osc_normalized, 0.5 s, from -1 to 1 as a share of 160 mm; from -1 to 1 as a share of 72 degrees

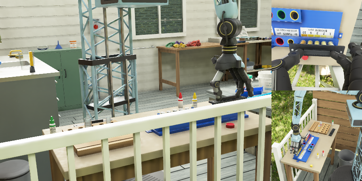R 670 35 112, 0 0 -100, 32 95 0, 76, tips 0 -50 175, 30 98 175, 0 49 176, -30 95 176. Camera 1372 -1140 432, -72 66 -21, 68 73 -5

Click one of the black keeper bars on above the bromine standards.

[-0.059, -0.066, 0.183, 0.000, 0.000, 0.000, -0.17, 0.000, -0.047, 0.000, 0.000, 0.079, -0.051, 0.000, 0.041, 0.007, 0.000, 0.096, -0.051]
